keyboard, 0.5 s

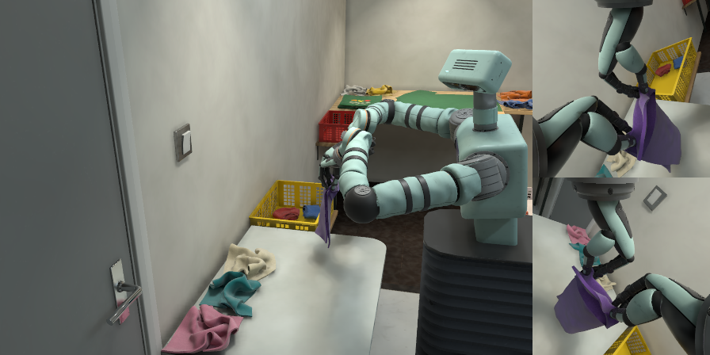R 196 604 1568, -8 100 -2, -98 -8 -17, 2, tips 13 34 104, 18 48 106, 3 50 104. L 176 612 1498, -6 100 6, 71 8 -69, 1, tips 14 -25 105, 18 -39 105, 3 -37 105. Base. Camera 997, -1 36 93, 100 3 0

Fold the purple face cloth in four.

R> d41 f13 s56 l1 x2 L> d41 f13 s56 k1 l1 x1
